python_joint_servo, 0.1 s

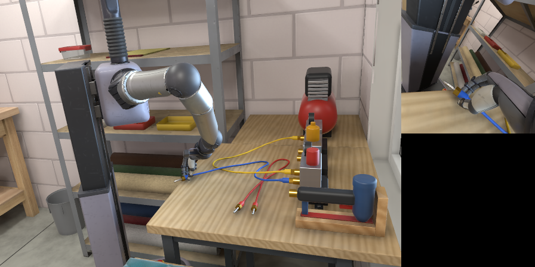R joints 119 57 14 126 140 36 89, 228 -149 16, -27 -3 -96, -27 96 5, 11, tips 12 28 104, 20 52 105, 6 51 105, -8 34 53. Torso joints 805. Base. Camera 118 -1261 558, 15 93 -33, 98 -19 -10
arm.servo_j([2.070, 1.002, 0.242, 2.201, 2.435, 0.630, 1.547])
arm.gripper.move(0.011)
arm.move_thumb(0.012, 0.028, 0.104)
arm.move_index(0.020, 0.052, 0.105)
arm.move_middle(0.006, 0.051, 0.105)
arm.move_ring(-0.008, 0.034, 0.053)
torso.move(0.805)
base.move(0.000, 0.000, 0.000)

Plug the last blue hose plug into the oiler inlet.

arm.servo_j([2.207, 1.021, 0.187, 2.257, 2.435, 0.678, 1.590])
arm.gripper.move(0.000)
arm.move_thumb(0.014, 0.041, 0.099)
arm.move_index(0.019, 0.044, 0.102)
arm.move_middle(0.005, 0.044, 0.101)
arm.move_ring(-0.008, 0.034, 0.052)
